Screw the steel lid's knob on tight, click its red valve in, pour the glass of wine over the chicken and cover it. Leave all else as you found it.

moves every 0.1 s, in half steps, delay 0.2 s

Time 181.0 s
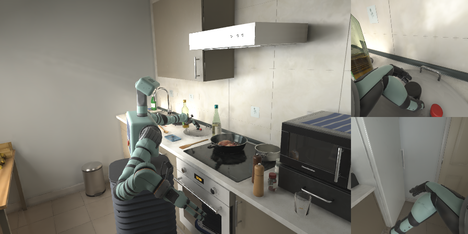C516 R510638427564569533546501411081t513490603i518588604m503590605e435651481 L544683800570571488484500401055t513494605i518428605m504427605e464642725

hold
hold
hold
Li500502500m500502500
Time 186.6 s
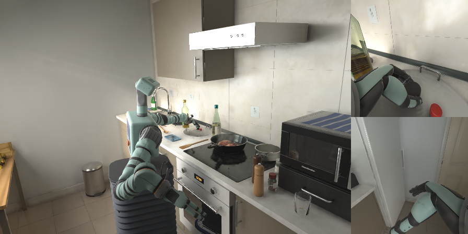C516 R510639427564569533546501411081t513490603i518588604m503590605e435651481 L544683800570571488484500401031t513487604i518443605m503444605e465642725

hold
hold
hold
hold
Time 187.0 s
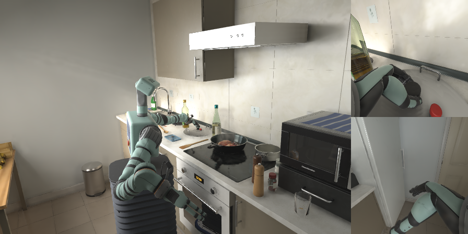C516 R510639427564569533546501411081t513490603i518588604m503590605e435651481 L544683800570571488484500401031t513487604i518443605m503444605e465642725

hold
hold
hold
hold
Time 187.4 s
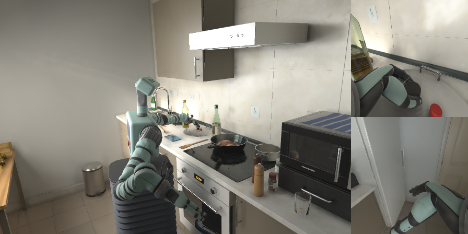C516 R510639427564569533546501411081t513490603i518588604m503590605e435651481 L544683800570571488484500401031t513487604i518443605m503444605e465642725

hold
hold
hold
hold
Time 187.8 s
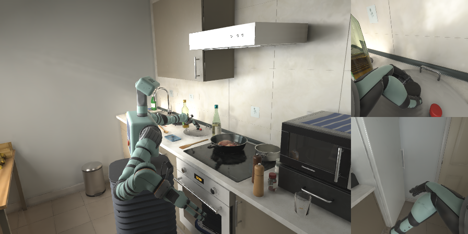C516 R510639427564569533546501411081t513490603i518588604m503590605e435651481 L544683800570571488484500401031t513487604i518443605m503444605e465642725

hold
hold
hold
hold
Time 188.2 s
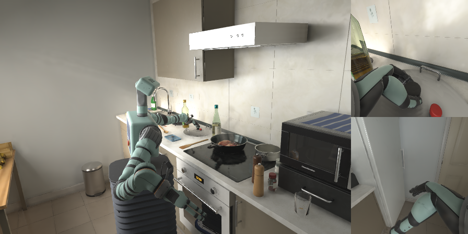C516 R510639427564569533546501411081t513490603i518588604m503590605e435651481 L544683800570571488484500401031t513487604i518443605m503444605e465642725

hold
hold
hold
L497482500
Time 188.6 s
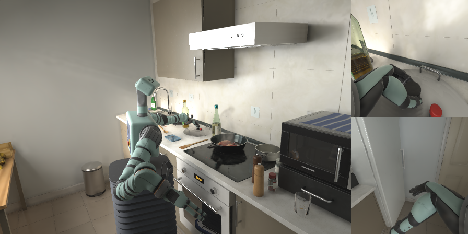C516 R510639427564569533546501411081t513490603i518588604m503590605e435651481 L544683800570571488484500401031t513487604i518443605m503444605e465642725

L497464500
L496444496t502483497i500511497m501504499
L489432486501502499500t504481496i500513496m501505498
L476424468500504497500t506479496i500514496m501507498
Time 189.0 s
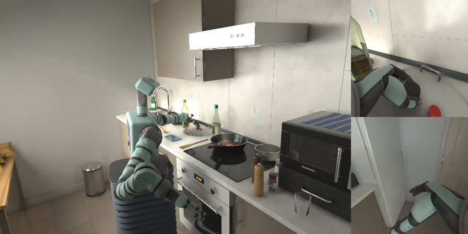C516 R510638428564569533546500411081t513490603i518588604m503590605e435651481 L544679800569571488484499401031t509486604i518443605m503443605e460642726

L463428449500506497500
L455438432500508500500t506477495i499516495m500509497
L449446421500510500500t506477495i498516495
L449452415499512499500
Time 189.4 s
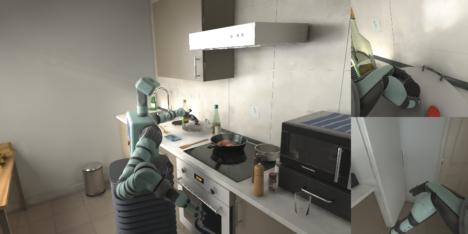C516 R510638428564569533546500411081t513490603i518588604m503590605e435651481 L538666792569571487481501402030t510486604i519443605m504443605e440641731

L453454411499514499500
L459458408497516500500
L463460407497516500500
L467460405499516501500
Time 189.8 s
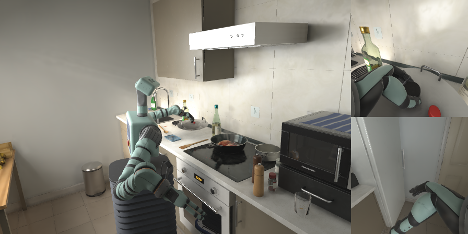C516 R510638428564569533546500411081t513490603i518588604m503590605e435651481 L528657773568571482474501404030t511486604i518444605m503445605e421636732

L474462404499516501500
L487466402499518499500t506476495m501506498
L500468401499518499500
L515470402499516501500
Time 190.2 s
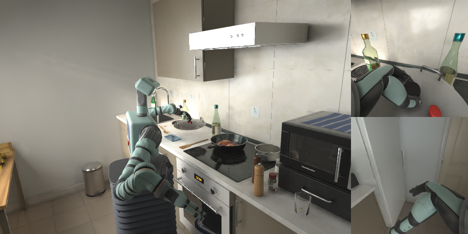C516 R510638427564569533546500411081t513490603i518588604m503590605e435651481 L522650751566571474463501407030t511486604i518444605m503445605e411631731

L532472405499516501500
L549478411500514500500e554484514
L563482419499510499500e574496514
L573486429499506499500e589514510
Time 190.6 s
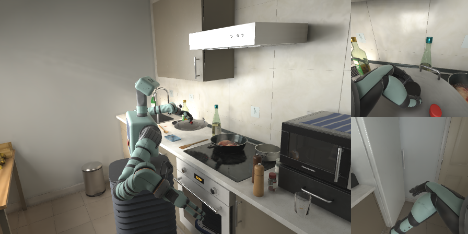C516 R510638427564569533546501411081t513490603i518588604m503590605e435651481 L527645730562571467452500412030t513486605i518443605m503445605e418627733

L579490438
L585492440499500499500
L588494443499496499500
L589494447500492500500
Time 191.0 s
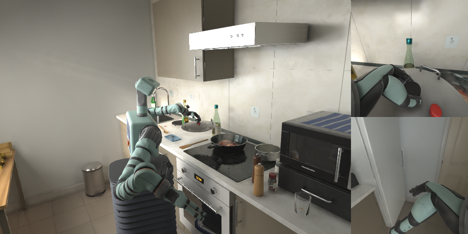C516 R510638427564569533546501411081t513490603i518588604m503590605e435651481 L544644715561571465450500414030t513486605i518443605m503445605e440633733

L590496449501488499500
L592498450500484497500
L592498450500480497500
L589500450500478500500
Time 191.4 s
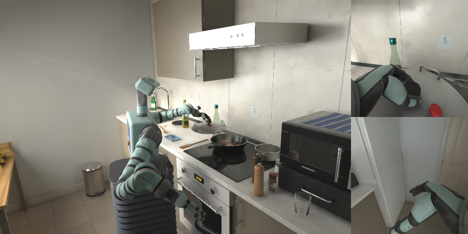C516 R510638427564570533546501411081t513490603i518588604m503590605e435651481 L564645703563571469456500410030t513486605i518443605m503445605e466640725

L588502452500476500500
L579506454501474499500
L565512460501476499500
L542524472500484497500
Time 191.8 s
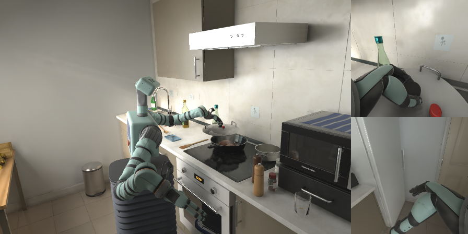C516 R510639427564570533546501411081t513490603i518588604m503590605e435651481 L585647694567571480473499404030t513486605i518443605m503445605e488642708

L520532483500490497500
L506528494
L497520500
L496508501
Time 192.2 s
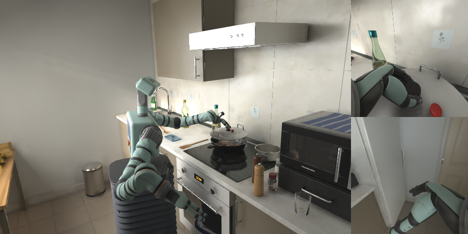C516 R510639427564569533546501411081t513490603i518588604m503590605e435651481 L594655688570571488484500401030t513486605i518443605m503445605e493644700

hold
hold
hold
hold
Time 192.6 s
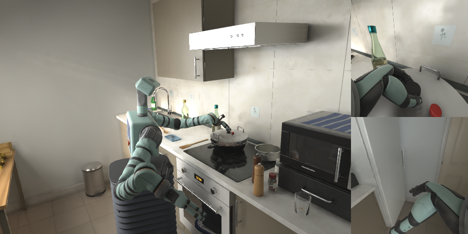C516 R510639427564569533546501411081t513490603i518588604m503590605e435651481 L594657688570571488484500401030t513486605i518443605m503445605e493645699

hold
hold
hold
L493492501
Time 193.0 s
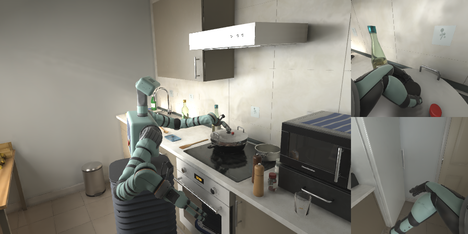C516 R510639427564569533546501411081t513490603i518588604m503590605e435651481 L594657688570571488484500401030t513486605i518443605m503445605e493645700

L492492503
hold
hold
hold
